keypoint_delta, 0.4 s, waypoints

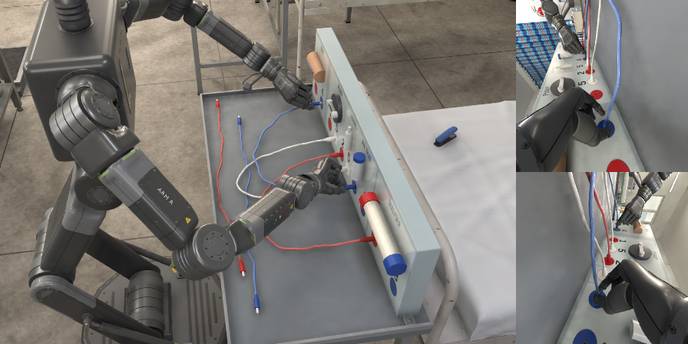R 206 1007 1002, 82 56 15, -14 -6 99, 0, tips 17 36 124, 16 53 126, 6 45 63, -10 42 56, -22 42 51. L 149 1009 1374, 82 56 9, -14 5 99, 13, tips 14 -27 124, 15 -66 125, 6 -44 73, -10 -40 65, -21 -39 59. Base. Camera 1064, -1 69 72, 100 1 0

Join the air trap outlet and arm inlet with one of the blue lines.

R502499499499501499500501499t499513495i503485494m500500500r499499501l500500500 L494504502501500496499501505t501498500i500501500m500500501r500500501l500500500 B499500500
